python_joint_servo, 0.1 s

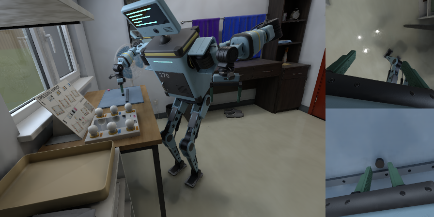R joints 95 127 -94 133 -96 63 41, 182 -535 56, -1 -1 -100, -55 -83 1, 38. L joints 82 124 -56 141 -76 75 -134, 237 460 172, -1 1 -100, 41 -91 -1, 110. Torso joints 367. Base. Camera 987 789 474, -65 -66 -39, -68 72 -9
right.servo_j([1.655, 2.212, -1.640, 2.320, -1.680, 1.096, 0.715])
right.gripper.move(0.038)
left.servo_j([1.424, 2.168, -0.977, 2.466, -1.332, 1.316, -2.341])
left.gripper.move(0.110)
torso.move(0.367)
base.move(0.000, 0.000, 0.000)

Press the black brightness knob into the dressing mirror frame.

right.servo_j([1.664, 2.169, -1.727, 2.297, -1.752, 1.039, 0.750])
left.servo_j([1.425, 2.168, -0.976, 2.466, -1.332, 1.316, -2.342])
